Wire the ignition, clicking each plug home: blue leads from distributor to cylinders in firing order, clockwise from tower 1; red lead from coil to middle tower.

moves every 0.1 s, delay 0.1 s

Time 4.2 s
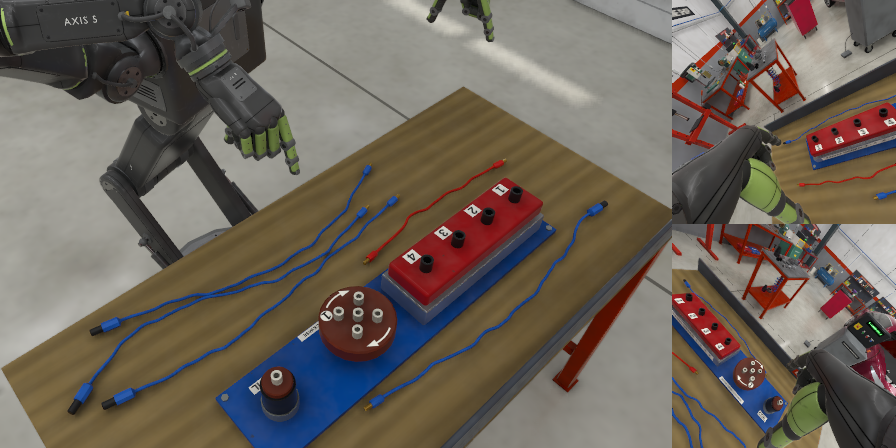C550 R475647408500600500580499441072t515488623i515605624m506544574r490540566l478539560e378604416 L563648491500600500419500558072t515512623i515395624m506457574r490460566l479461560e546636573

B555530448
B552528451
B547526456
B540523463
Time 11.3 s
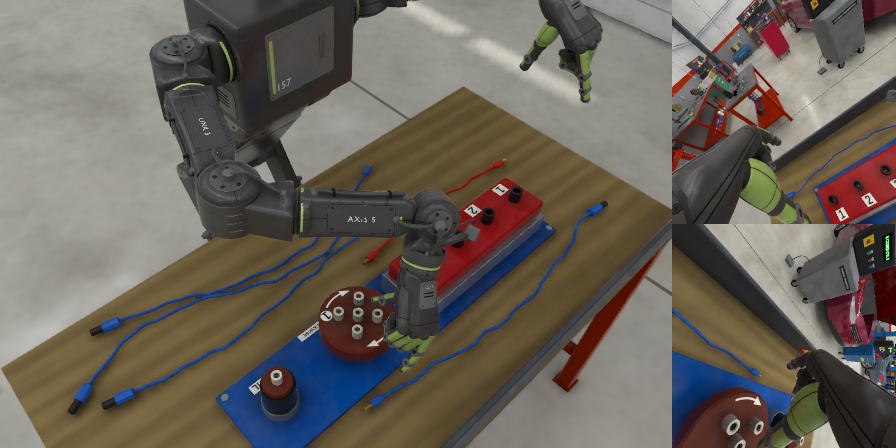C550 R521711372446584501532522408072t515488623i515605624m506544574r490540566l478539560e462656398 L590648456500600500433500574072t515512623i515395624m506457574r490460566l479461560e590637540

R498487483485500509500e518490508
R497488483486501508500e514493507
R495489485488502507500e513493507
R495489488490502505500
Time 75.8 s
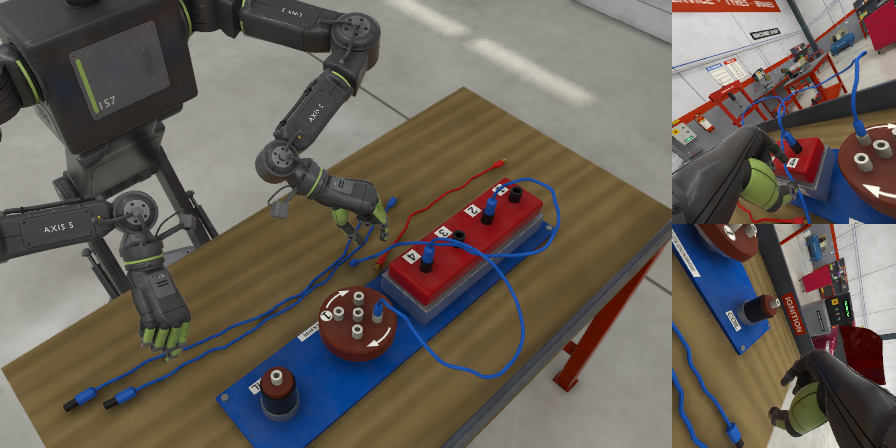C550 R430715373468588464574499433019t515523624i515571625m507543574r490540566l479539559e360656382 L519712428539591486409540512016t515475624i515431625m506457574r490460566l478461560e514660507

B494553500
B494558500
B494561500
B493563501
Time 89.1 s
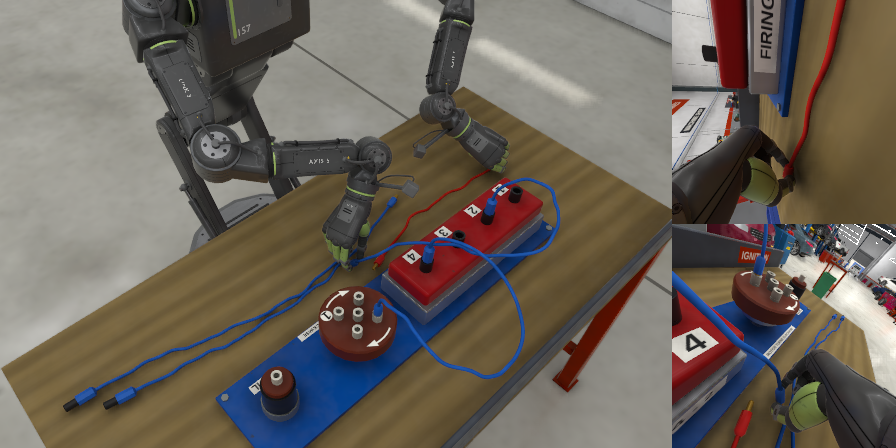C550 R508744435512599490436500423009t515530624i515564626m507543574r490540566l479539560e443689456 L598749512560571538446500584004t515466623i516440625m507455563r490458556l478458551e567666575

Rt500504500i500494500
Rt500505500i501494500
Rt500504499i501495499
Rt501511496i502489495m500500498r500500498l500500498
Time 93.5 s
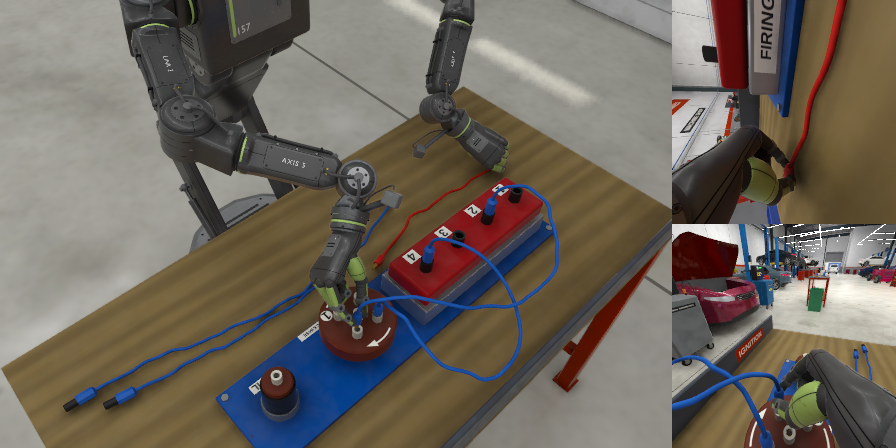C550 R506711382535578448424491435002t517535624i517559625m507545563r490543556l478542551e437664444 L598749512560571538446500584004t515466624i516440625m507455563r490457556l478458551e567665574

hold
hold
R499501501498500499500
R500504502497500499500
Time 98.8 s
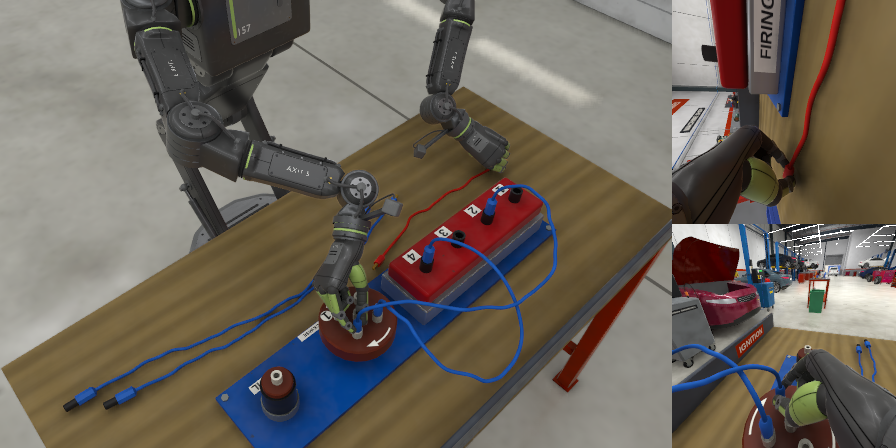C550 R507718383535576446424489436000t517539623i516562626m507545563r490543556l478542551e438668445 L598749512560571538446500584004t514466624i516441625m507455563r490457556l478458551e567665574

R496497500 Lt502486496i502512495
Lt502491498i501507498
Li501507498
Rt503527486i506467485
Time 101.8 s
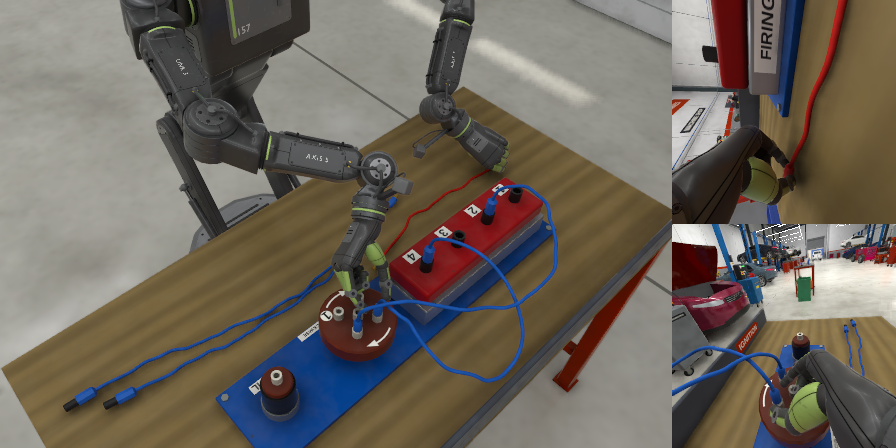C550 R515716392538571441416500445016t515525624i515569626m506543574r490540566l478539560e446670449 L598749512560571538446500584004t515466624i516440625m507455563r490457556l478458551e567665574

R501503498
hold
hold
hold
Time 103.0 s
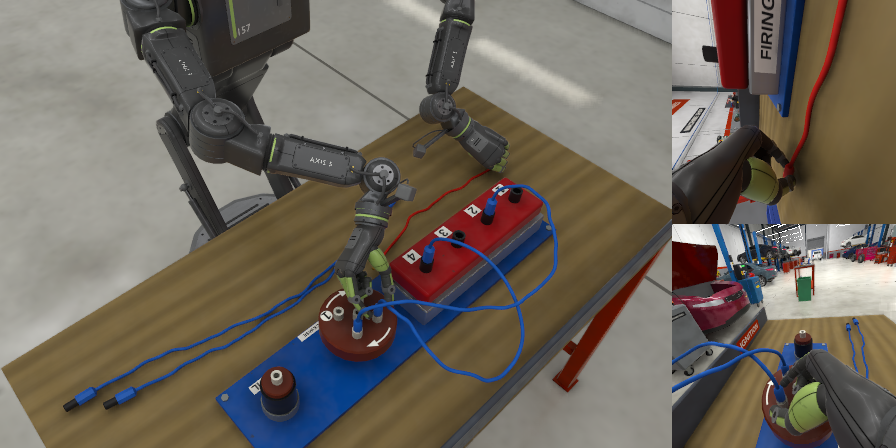C550 R516718391538571441416500445015t515526624i515568626m506543574r490540566l478539560e447670450 L598749512560571538446500584004t515466624i516440625m507455563r490457556l478458551e567665574

Ri501494500
Rt500504500i501494500
Rt500504500i501494500
Rt500504500i500499499
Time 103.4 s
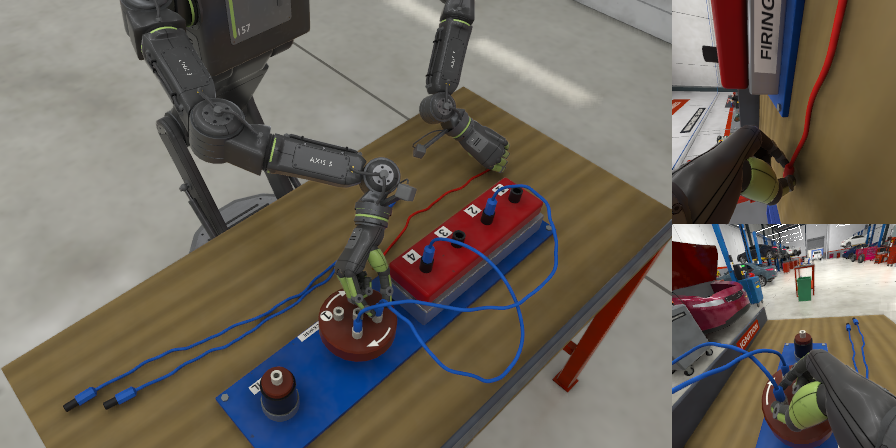C550 R516718391538571441416500445006t515532624i516562626m506543574r490540566l478539560e447670450 L598749512560571538446500584004t515466624i516440625m507455563r490457556l478458551e567665574

Rt500504500
Rt499504500
Rt500502499i500496499
Rt501518493i503478493m500500498r500500499l500501498
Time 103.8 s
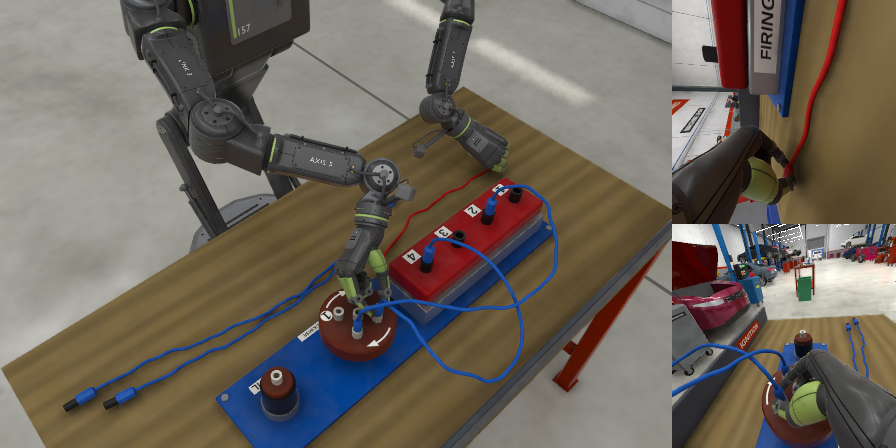C550 R516718391538571441416500445003t515535625i516563625m506543574r490540566l478539560e447670450 L598749512560571538446500584004t515466624i516440625m507455563r490457556l478458551e567665574

Rt504534483i507464482m500500497r500500497l501500497
Rt506541475i509458473m500500497l501501497
Ri509459474m500500497r500500497l501501497
Rt506541476m500500497r500500497
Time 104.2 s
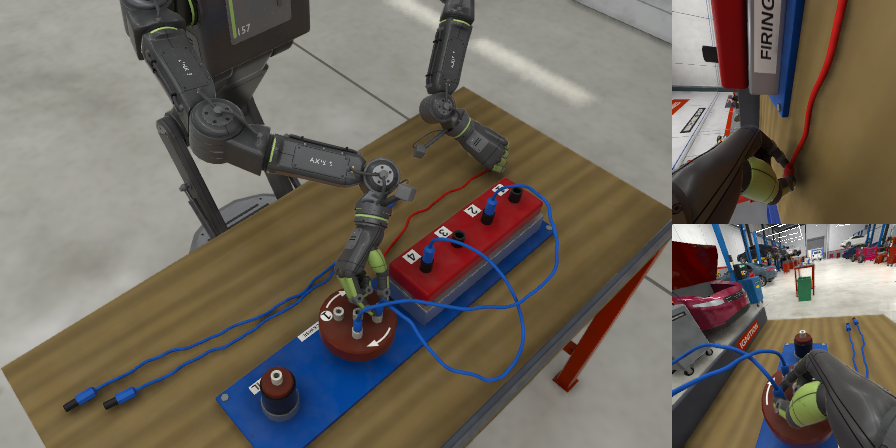C550 R516718391538571441416500445000t515537623i516560625m506544572r491540563l479540557e447670450 L598749512560571538446500584004t515466624i516440625m507455563r490457556l478458551e567665574

Ri509458473m500500497l500500498
Rt506539477m500500497r500500497l500500498
hold
Rm500500497r500501497l500501498
hold
Rm500500497l500501498
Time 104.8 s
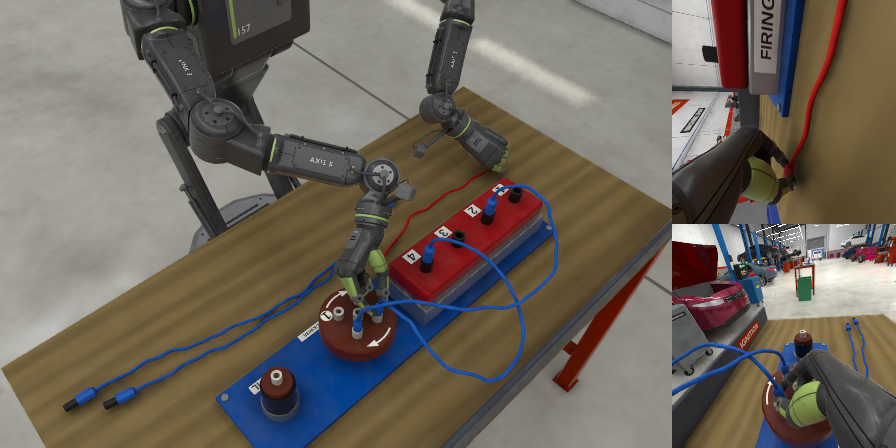C550 R516718391538571441416500445000t515538623i516561625m506544566r491541558l479541552e447670450 L598749512560571538446500584004t515466624i516440625m507455563r490457556l478458551e567665574

Rm500500497r499501498
R499500500
R499502501
R500505501m500501499r500502499
R501508501
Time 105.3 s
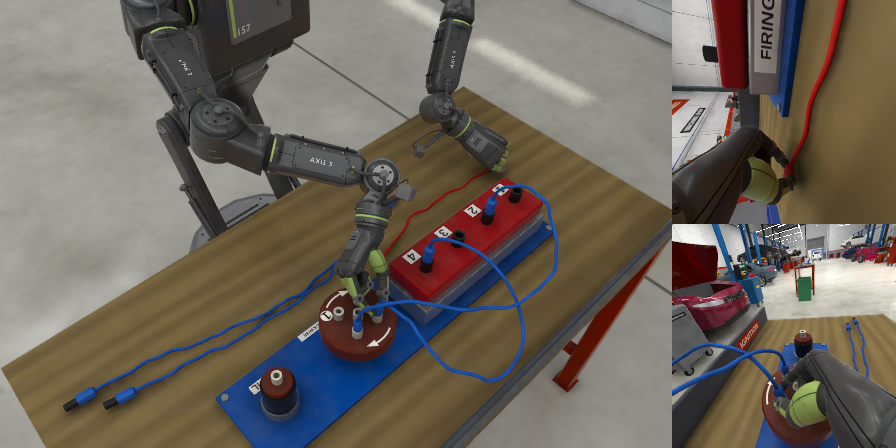C550 R516718391538571441416500445000t515538623i516561625m506544563r490542556l478541551e447671450 L598749512560571538446500584004t515466624i516440625m507455563r490457556l478458551e567665574

R501511502
R501513502
R501514502
R501514501
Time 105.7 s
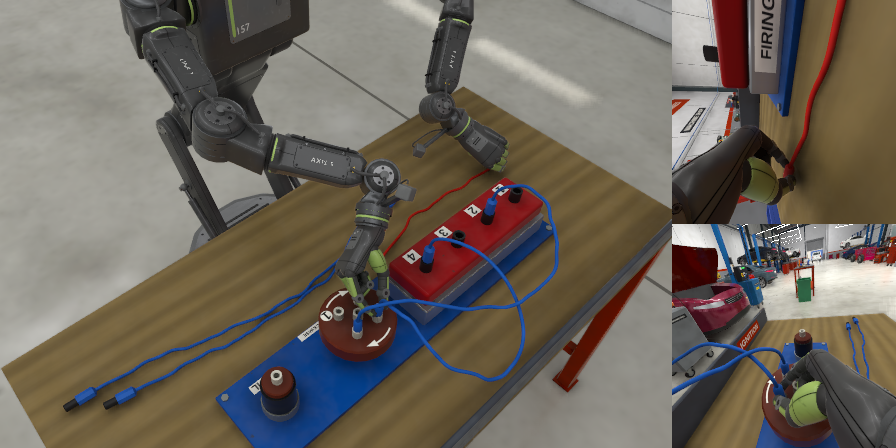C550 R516719391539570439416499446000t517539623i516562625m507545563r490543556l478541551e448672451 L598749513560571538446501584004t515466624i516440625m507455563r490457556l478458551e567665574

hold
hold
hold
R498508499
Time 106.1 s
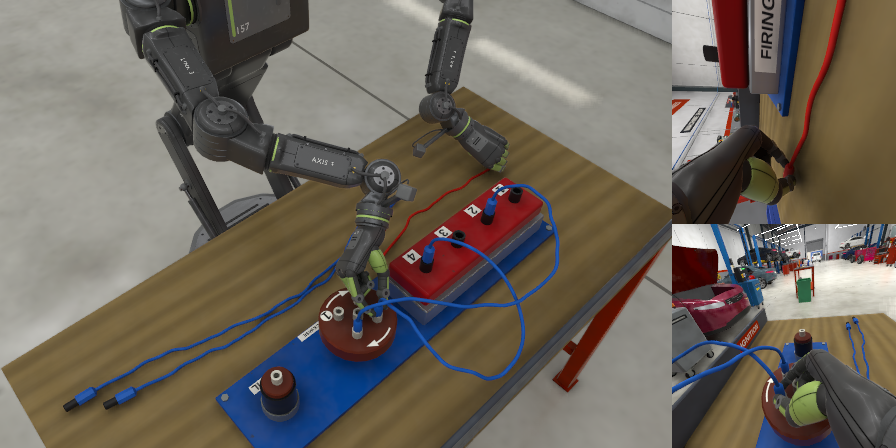C550 R517719392538569439416499446000t517540622i516563625m506545563r490543556l478541551e448672451 L598749513560571538446501584004t515466624i516440625m507455563r490457556l478458551e567666574

R497503498e497495497
R497499498e498495497
R497497498e498496498 Lt500491497i501509497
R497497499e499498499 Lt501488496i502511496
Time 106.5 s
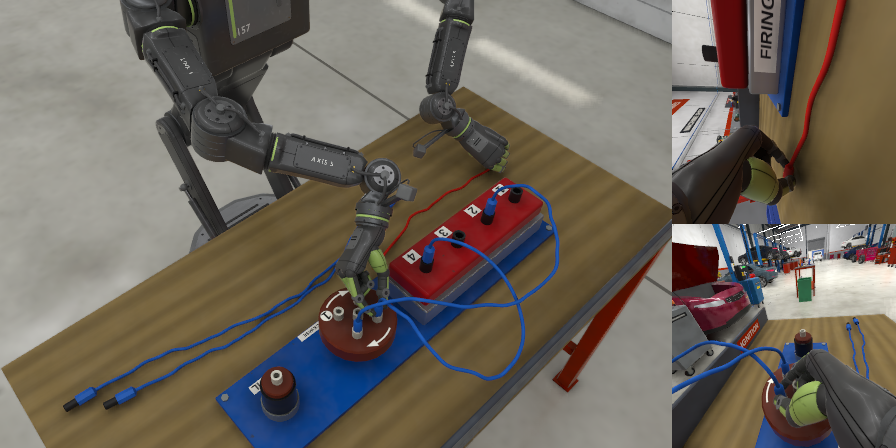C550 R517718391538571441416499445000t515540623i516563625m507545562r490543556l478541551e447670450 L598749512560571538446500584004t515466624i516440625m507455563r490457556l478458551e567666574

Lt501486495i502513495
Rt507538476i510456474 Lt502488496i502511496
Lt501492498i501508498r500499499
Rt505530484i507465483
R497499499t501511496i502487496
Rt500499500i500501500
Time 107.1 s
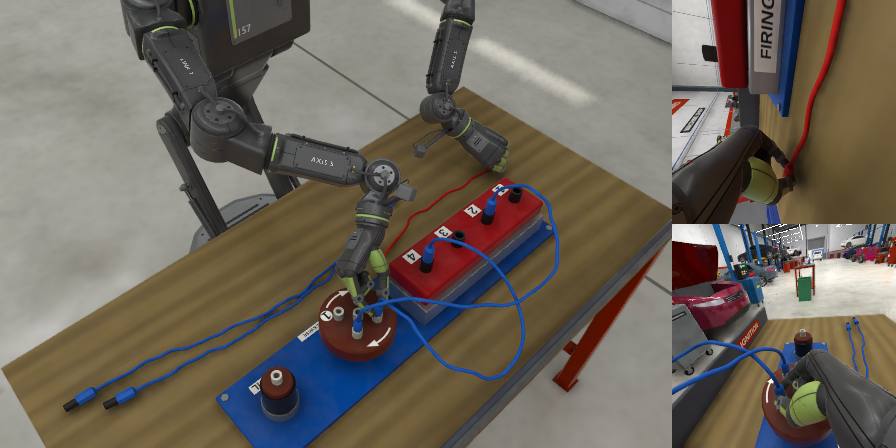C550 R517718391538571441416499445000t515539623i515563625m507545562r490543556l478541551e447670450 L598749512560571538446500584004t514466624i516440625m507455563r490457556l478458551e567665574

R498495499t500498500i500504500
R499488500t500497499i500506500
R501477504500498500500t501487500i500511500m500499505r500498504l500499502
R503469509500497500500t501484500i500506500m500499506l500498505
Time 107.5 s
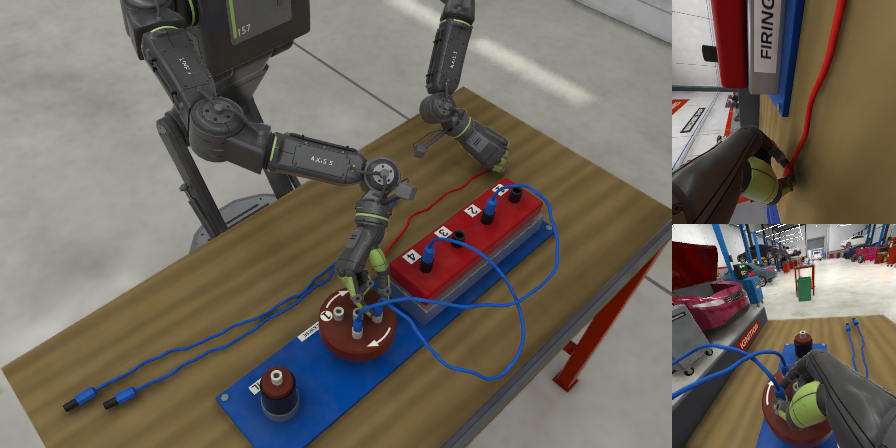C550 R517715391539571441417500445006t515535623i515567625m507545563r490543556l478541551e446668449 L598749512560571538446500584004t514466624i516440625m507455563r490457556l478458551e567665574

R507463516500496500500t500489501i500501500m500501507r500498507l500499504
R512459524500494500500t500497501m500500506r500500504
R517463532500493500500m500500505r500500502l500500502e506481501
R521472539500493500500m500499504r500500502e514484506
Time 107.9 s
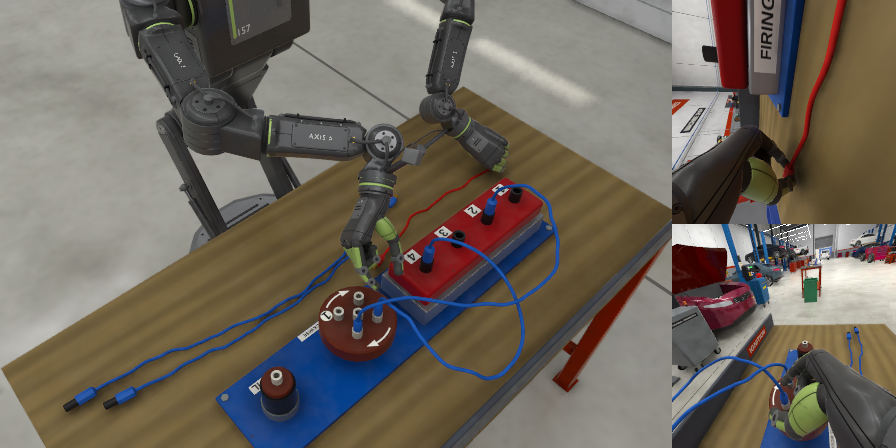C550 R521699399543571444421500439020t515522624i515571625m507544571r490541562l478540556e446660447 L598749512560571538446500584004t514466624i516440625m507455563r490457556l478458551e567665574

R523487542500493500500e516493509
R523501541500493500500r500500502l501500502
R518515534500493500500r500500502
R513520525500494500500 Lt503489497i502510497
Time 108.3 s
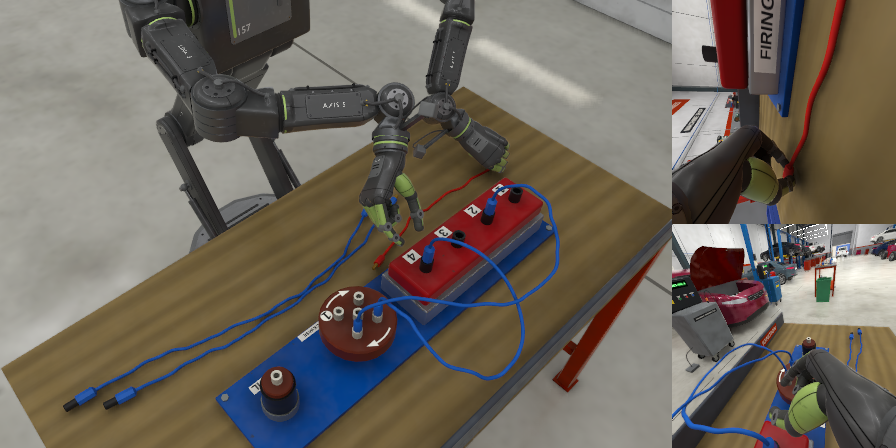C550 R532696417549571449428499430019t515523624i515570625m507543574r490541564l478540558e452660451 L598749512560571538446500584004t514466624i516440625m507455563r490457556l478458551e567665574

R506523515501496500500l500500501 Lt502491497i501508497
R503520509r500499501l500499501
R500515504500499499500 Li501509497
R499508501 Li501508498
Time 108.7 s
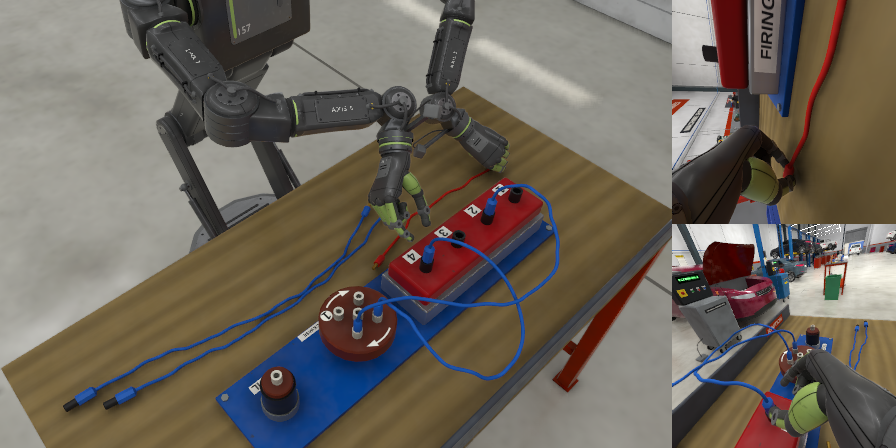C550 R535705423551571452431500427019t515523624i515570625m507543574r490540566l479539559e454665453 L598749512560571538446500584004t514466624i516440625m507455563r490457556l478458551e567665574

R498503500500499500500
hold
Lt502492498
hold
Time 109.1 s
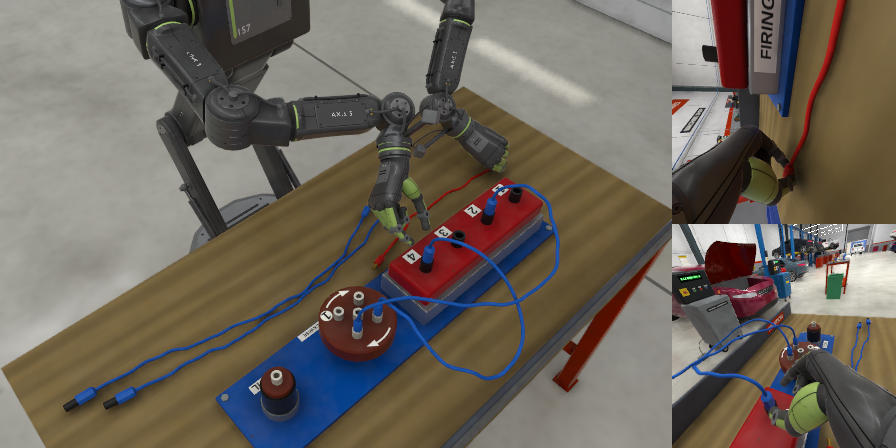C550 R535707423552571452432500426019t515523624i515570625m507543574r490540566l479539560e454666453 L598749512560571538446500584004t514466624i516440625m507455563r490457556l478458551e567665574

R499499500
R499500499
R501502498
R502505497e504500503
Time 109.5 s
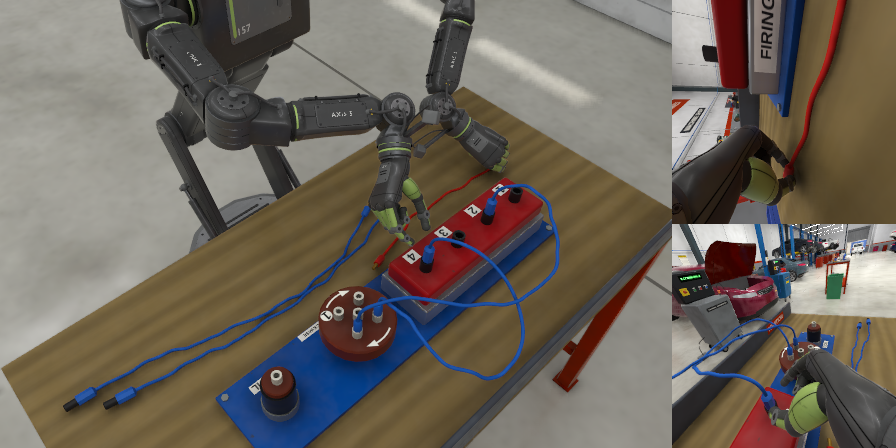C550 R535707423552571452432500426019t515523624i515570625m507543574r490540566l479539560e454666454 L598749512560571538446500584004t515466624i516440625m507455563r490457556l478458551e567665574

R504507496
R505508494
R505510493
R505509493
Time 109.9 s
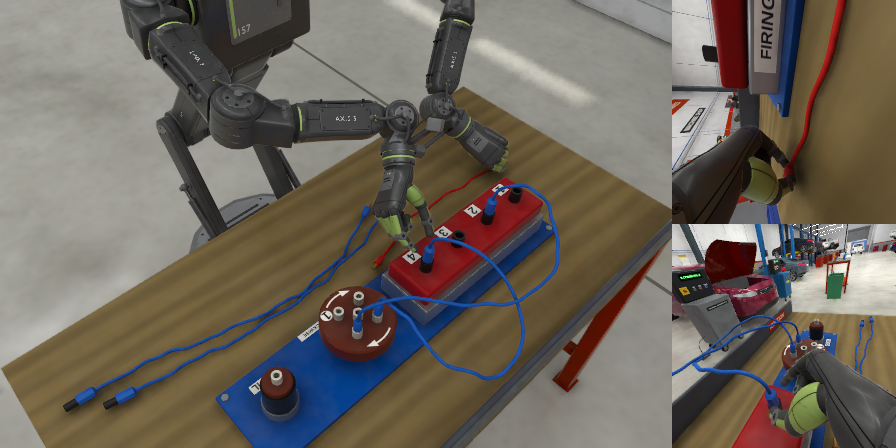C550 R538711420552571452432500426019t515523624i515570625m507543574r490540566l479539560e456667456 L598749512560571538446500584004t515466624i516440625m507455563r490457556l478458551e567665574

R504508495
R502506497
R501503498500501499500
hold
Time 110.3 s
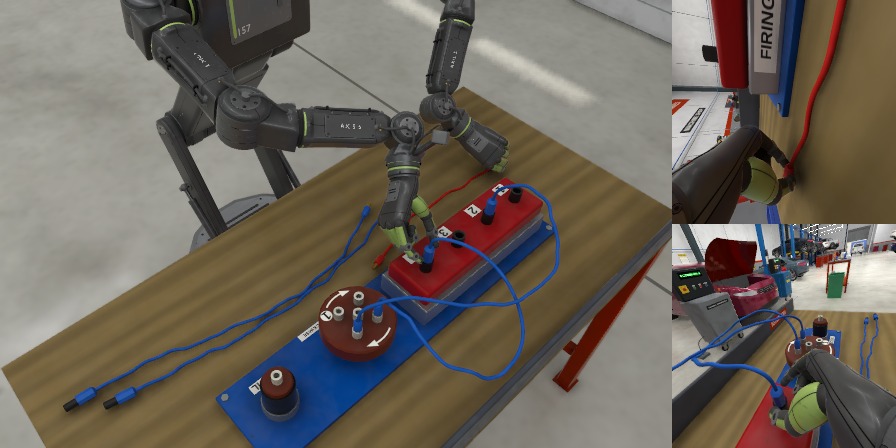C550 R540715418552571452432500427019t515523624i515570625m507543574r490540566l479539560e458669457 L598749512560571538446500584004t515466624i516440625m507455563r490457556l478458551e567665574

R499499500
hold
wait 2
Rt500505500i500496500
hold
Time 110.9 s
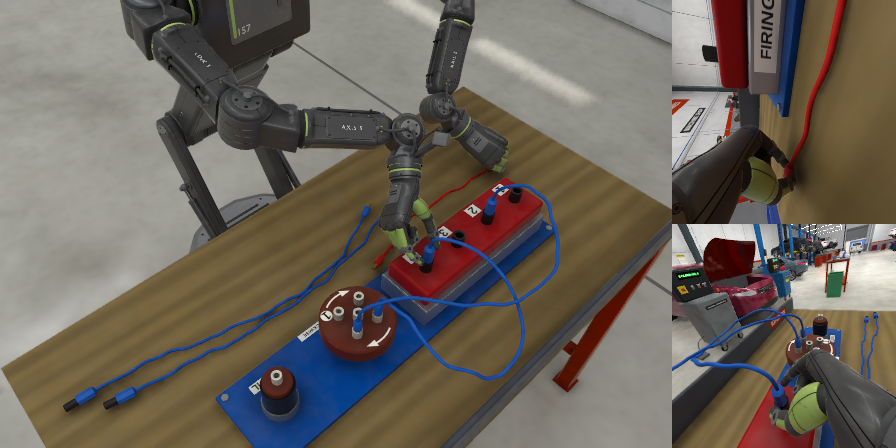C550 R540715418552571452432500427018t515524624i515570625m507543574r490540566l479539560e458669458 L598749512560571538446500584004t515466624i516440625m507455563r490457556l478458551e567665574

hold
Rt500504500i500496500
Rt500504500i500496500
Rt500504500
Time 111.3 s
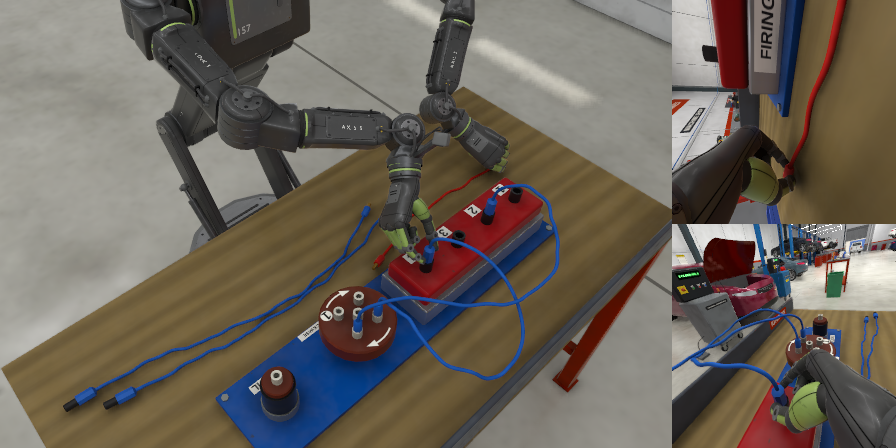C550 R540715418552571452432500427010t515530624i515565625m507543574r490540566l479539560e458669458 L598749512560571538446500584004t515466624i516440625m507455563r490457556l478458551e567665574

Rt500504500i500496500
Rt500499500i500496500
Rt500501500i500499500
Rt502518494i503484494m500500499r500500498l500501499
Rt504536484i506469485m500500497r500500497l501500497
Rt506545475i508460476
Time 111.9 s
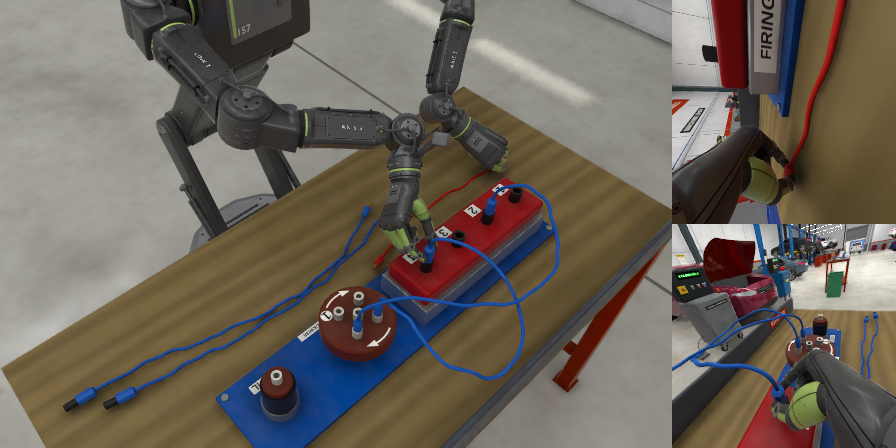C550 R540715418552571452432500427005t515532624i516561625m507544573r490540565l479539558e458669458 L598749512560571538446500584004t515466624i516440625m507455563r490457556l478458551e567665574

Ri508461476m500500497r500500497l501501497
Ri509460475m500500497r500500497l501501497
Rm500500497r500500497
Rm500500497r500500497l500500498
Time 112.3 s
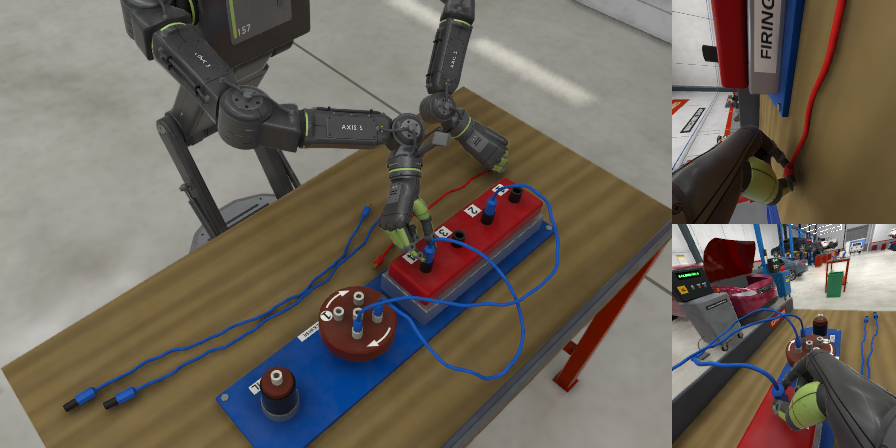C550 R540715418552571452432500427004t515534624i515561625m507544569r491540561l479540555e458669458 L598749512560571538446500584004t515466624i516440625m507455563r490457556l478458551e567665574

hold
Rm500500497r500501497l500500498
hold
Rm500500497l500501498
Rm500500497r499501499
hold
R499501500
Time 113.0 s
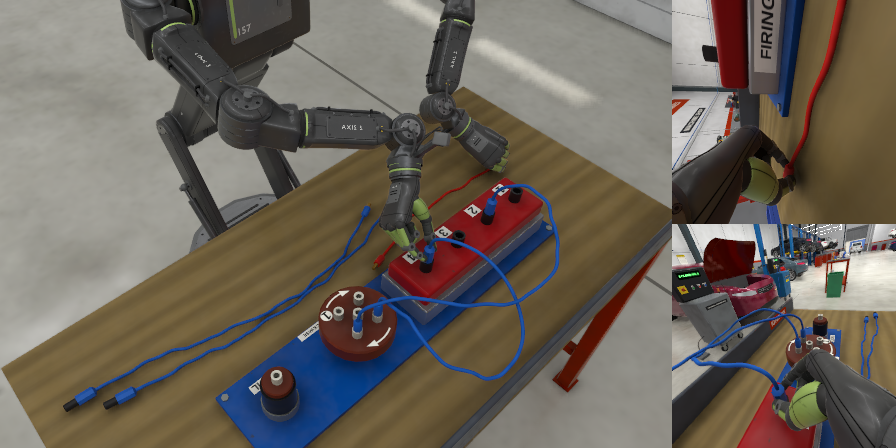C550 R540715418552571452432500427004t515534624i515561625m507544564r490541557l479541552e458669458 L598749512560571538446500584004t515466624i516440625m507455563r490457556l478458551e567665574

R499504501m500501499r500501499l500501499
R500508501
R500511502
R500513502
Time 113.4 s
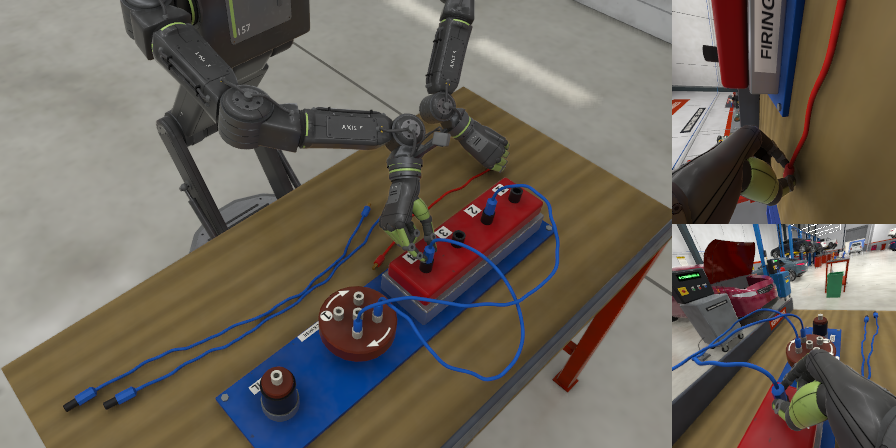C550 R540715418552570451431500427004t516535623i515562625m507545562r490542556l478542551e459670458 L598749513560571538446501584004t515466624i516440625m507455563r490457556l478458551e567665574

R501515502t505540477r500501499
R501515502502499501500
hold
hold
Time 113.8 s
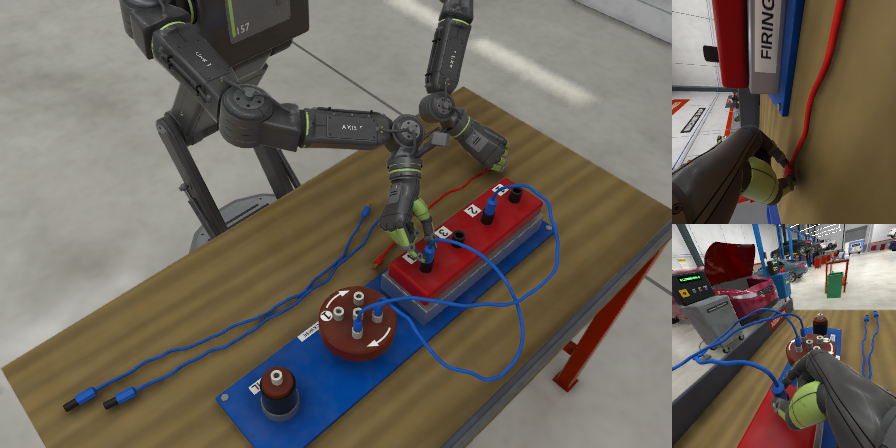C550 R540716419552569450432500427003t517536623i516564625m507545562r490543555l478542551e459671459 L598749513560571538447501584004t515466624i516440625m507455563r490457556l478458551e567666574

R498509499
R497503498
R497500498
R497497499e499495498 Lt501490497i502510496
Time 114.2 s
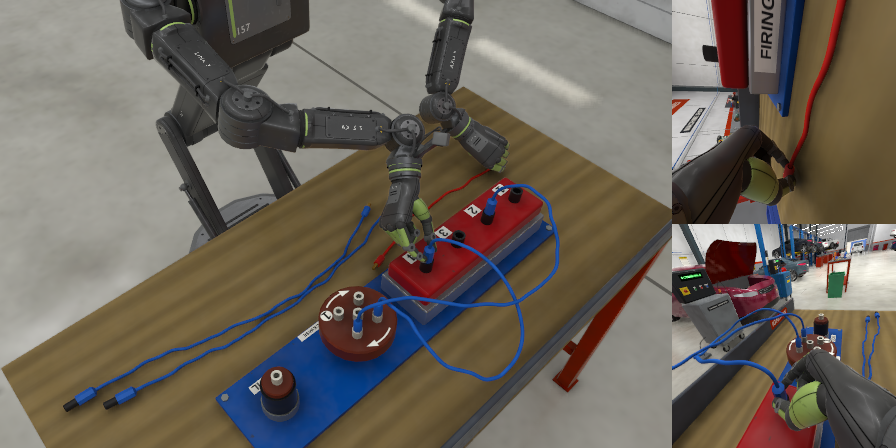C550 R540715418552570452432500427003t516536623i515563625m507545562r490543555l478542551e458670458 L598749512560571538446500584004t515466624i516440625m507455563r490457556l478458551e567666574

R497497499 Lt501487496i502512495
Rt506540477 Lt502485495i503514495
Lt502483494i502515494
Lt503481494i503517494
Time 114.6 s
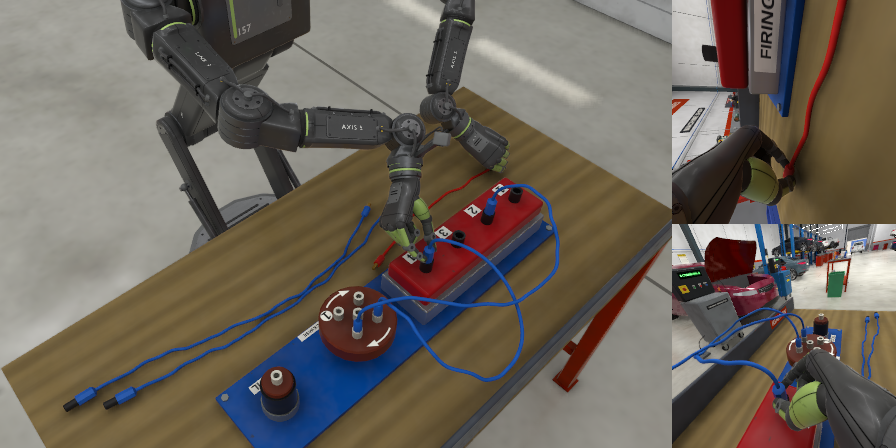C550 R540715418552571452432500427004t515536623i515563625m507545562r490543555l478542551e458669458 L598749512560571538446500584003t515466624i516441625m507455563r490457556l478458551e567665574

Rt505537481i508461479 Li503517493
R498499499t502518493i503481493 Lt502488496i502511496
R498500499t500499500i500501500
R498499500t500498499i500503500 Li501512496
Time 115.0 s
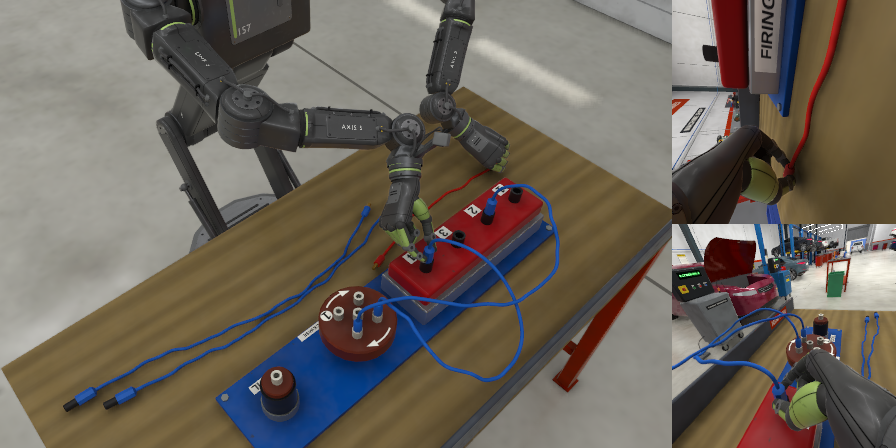C550 R540715418552571452432500427005t515534624i515563625m507545562r490543555l478542551e458669457 L598749513560571538446500584003t515465624i516440625m507455563r490457556l478458551e567665574

R497497501500500501500t500497499i500505500 Lt502492498i501508498
R497494502500498503500t500498499i500505500
R497491504499496504500t500499500i500502500
R496489506499493507500i500498500 Lt502489497i501510497
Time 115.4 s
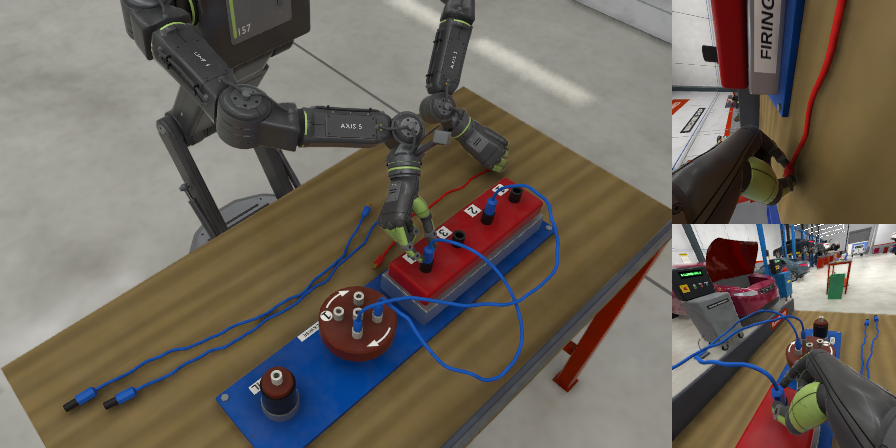C550 R539713419551572453434497425011t515530623i515568625m507545562r490543555l478542551e457668457 L598749512560571538446500584004t515466624i516440625m507455563r490457556l478458551e567665574

R494488508499491510500t500495501i500498500m500499505r500499504l500498504 Lt502491497i501508497
R493486508498490513500i500500501m500499506l500499503
R493484510498488514500t500496501m499500506r500498507l501498506
R491483512498488515500m499500503r500499503l500499502 Lt502492498
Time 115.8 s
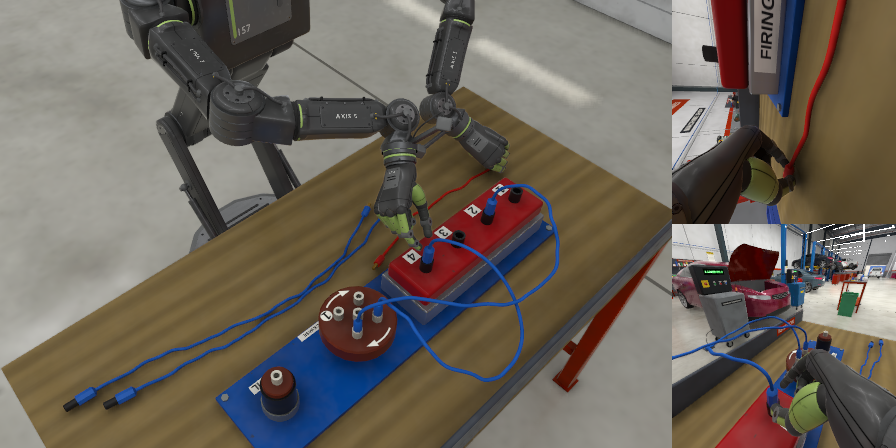C550 R537708423544580459448485416015t515526624i515568625m507544568r490541560l478540554e455663454 L598749512560571538446500584004t515466624i516440625m507455563r490457556l478458551e567665574

R489483513498488515500i500501500m500500502l500500502e495482494
R488484514498488515500m500500502r500500502l500500502e493481494
R487486515499487515500m500500502r500501503e493483494
R487491517499487515500m500500502e494486495
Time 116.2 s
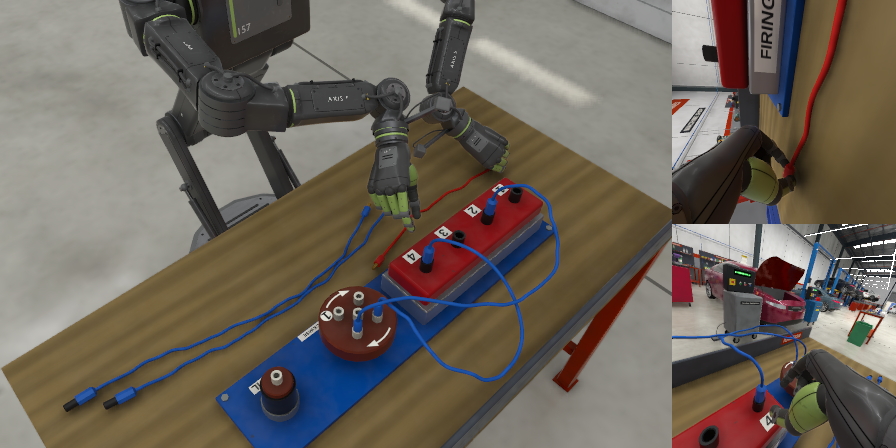C550 R532701429532587464470473409016t515525624i515569625m506544570r490541563l478540557e452655451 L598749512560571538446500584004t515466624i516441625m507455563r490457556l478458551e567665574

R487497519498488515500m500500502r500500502l500500502 Lt501491498
R491503519498488515500m500500502 Lt502489497i501510497
R495511517498488515500m500500502 Lt502491498i501508498
R498517514498487515500m500500502r500499501l501499501
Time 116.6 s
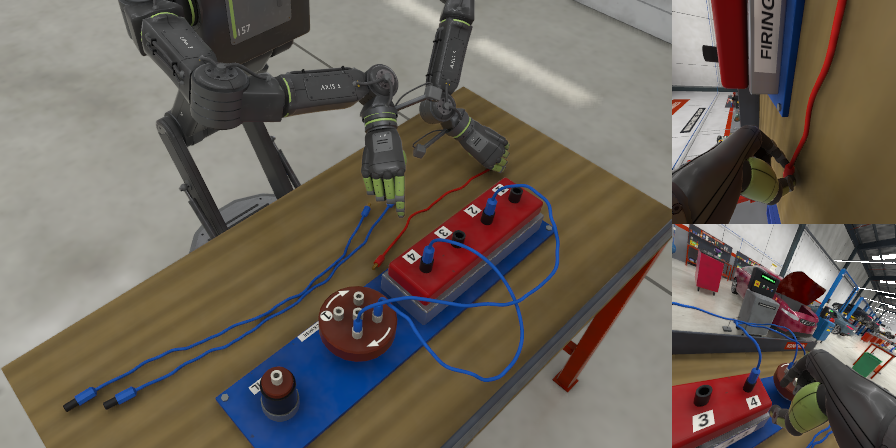C550 R528703437518592465494466406016t515525624i515569625m506543572r490541565l478540559e451652450 L598749512560571538446500584004t515466624i516440625m507455563r490457556l478458551e567665574

R499520512499487515500m500500502
R500521509499488514500 Lt502490497i502509497
R501522506498488514500e507502505 Lt502488496i502511496
R500522503498487515500 Lt501491497i501508497
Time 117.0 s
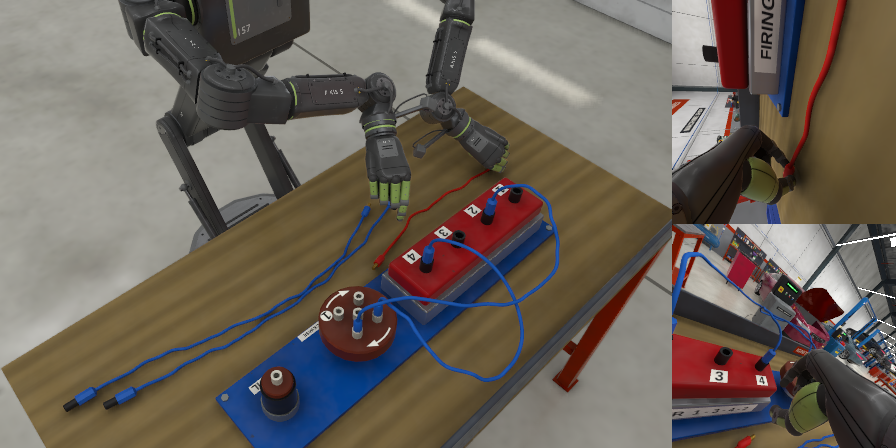C550 R528713441504594465520465408016t515525624i515569625m506543574r490540566l479539560e454654452 L598749512560571538446500584004t515466624i516440625m507455563r490457556l478458551e567665574

R499522501498487515500
R498523500498488514500
R497523499498488514500 Lt502492498i501508498
R496522498498487514500
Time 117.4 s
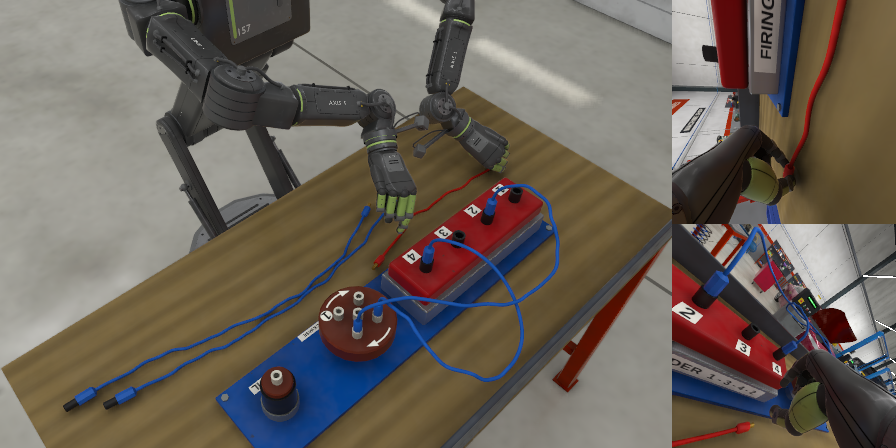C550 R528723441489592462544470415016t515525624i515569625m506543574r490540566l479539560e456656454 L598749512560571538446500584004t515466624i516440625m507455563r490457556l478458551e567665574

R495521497498487515500
R494519497498488515500 Lt502490497i501509497
R494517499499488514500e500508501 Lt502491497i501508497
R495515500499487514500e499510500
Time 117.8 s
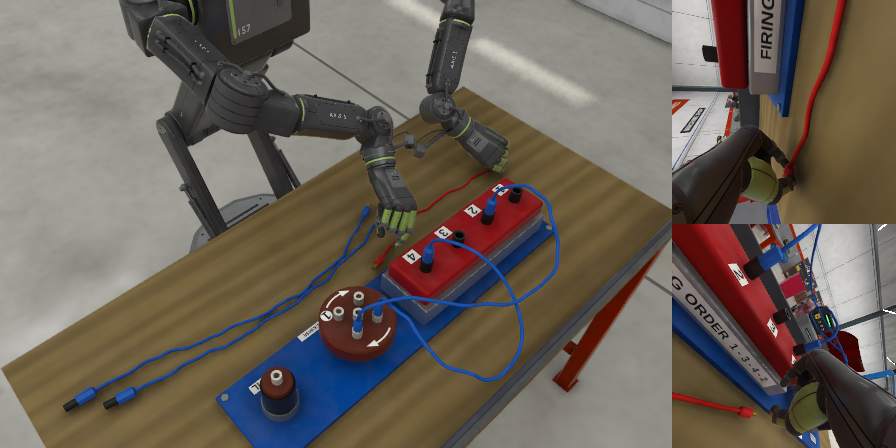C550 R525732440476587456565480426016t515525624i515569625m506543574r490540566l479539560e456659454 L598749512560571538446500584004t515466624i516440625m507455563r490457556l478458551e567665574

R495513500498487514500e498510500 Li501508498
R495512501498488514500e499513501
R496509501498489512500e499509501 Lt502490497i502509497
R496509502499492510500 Lt501492498i501508497
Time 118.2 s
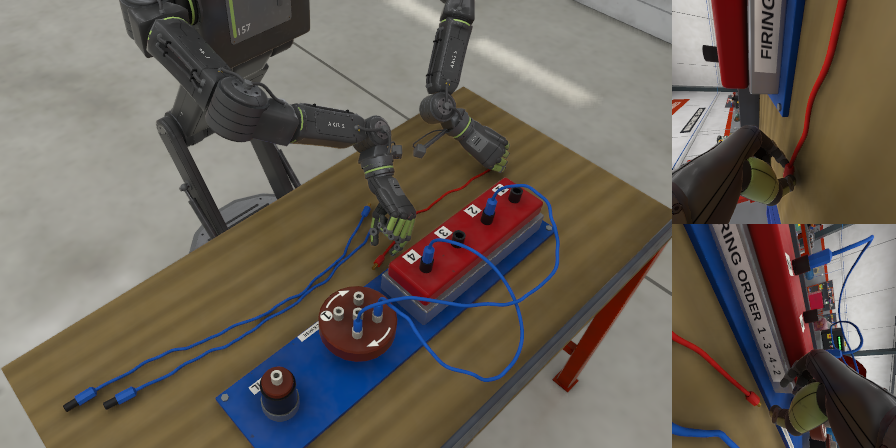C550 R524738440468580449580494440016t515525624i515569625m506543574r490540566l479539560e456663455 L598749512560571538446500584004t515466624i516440625m507455563r490457556l478458551e567665574

R497505502499494507500
R498504502499496504500
R498502502500498502500 Lt501491498
Lt501490497i501509497
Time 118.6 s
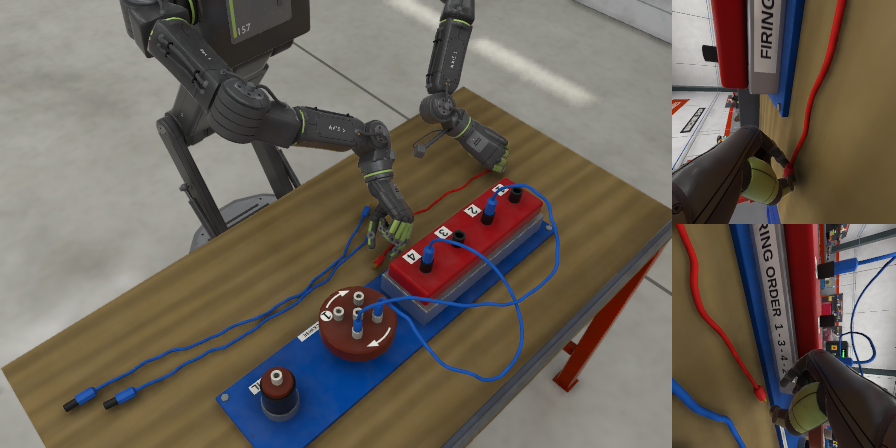C550 R523740440465576446584499445016t515525624i515569625m506543574r490540566l479539560e457664455 L598749512560571538446500584004t515466624i516440625m507455563r490457556l478458551e567665574

Lt501492498i501508498
hold
hold
R499504501 Lt501491497i501509497
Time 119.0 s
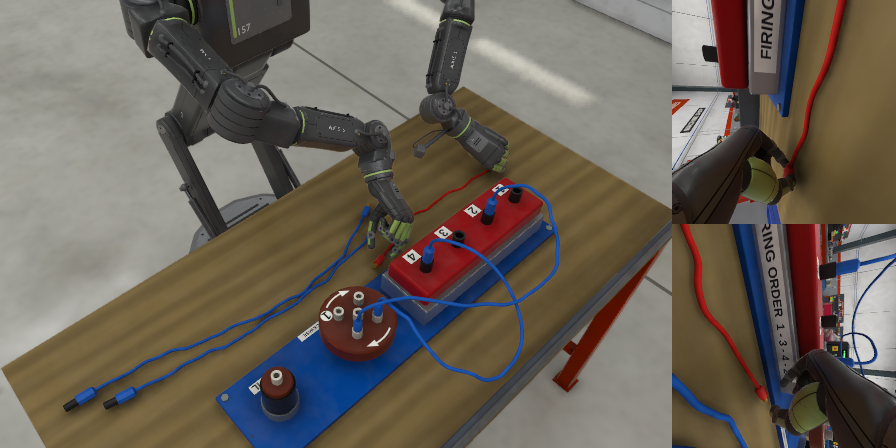C550 R523740440465577446584500445016t515525624i515569625m506543574r490540566l479539560e457664455 L598749512560571538446500584004t515466624i516440625m507455563r490457556l478458551e567665574

R499509501e499514502 Lt501492497i501508497
R499515501e498520503
R499518500
R499515501 Li501508498
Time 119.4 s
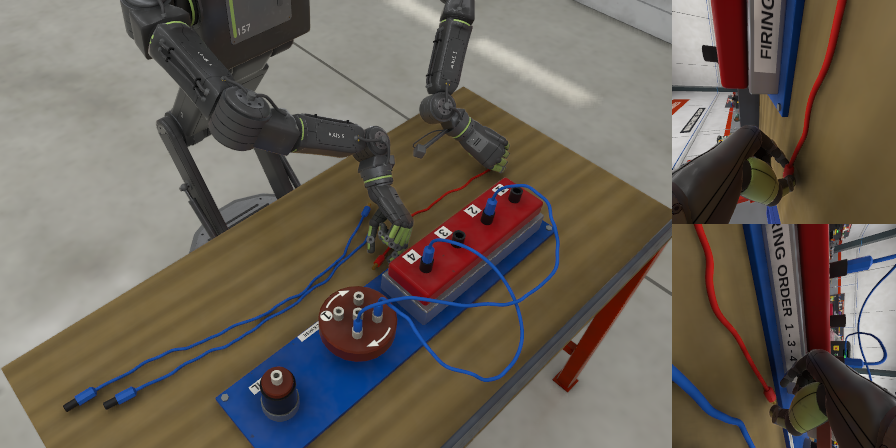C550 R523746441465577446583500445016t515525624i515569625m506543574r490540566l479539560e456671457 L598749512560571538446500584004t515466624i516440625m507455563r490457556l478458551e567665574

R499509500
R499504500
hold
hold
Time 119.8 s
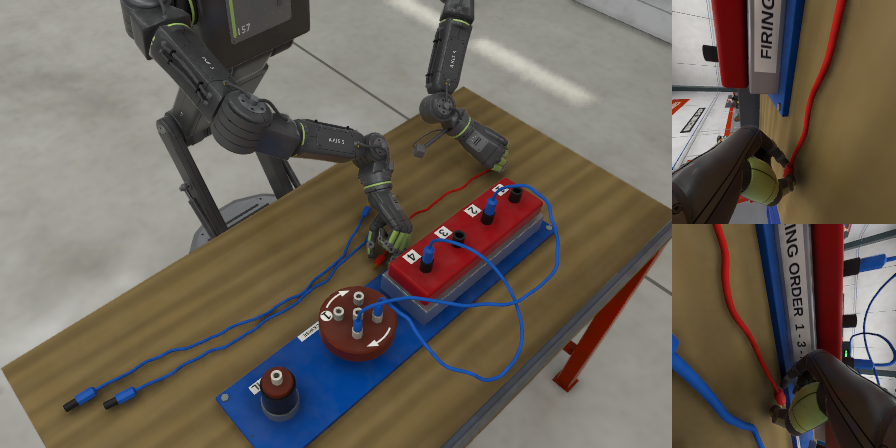C550 R523748441465577446584500445015t515525624i515566625m506543574r490540566l479539560e457672457 L598749513560571538446500584004t515466624i516440625m507455563r490457556l478458551e567665574

R499500499t500505500i500497500
R499499500
Ri500497500
Rt500504500i500496500
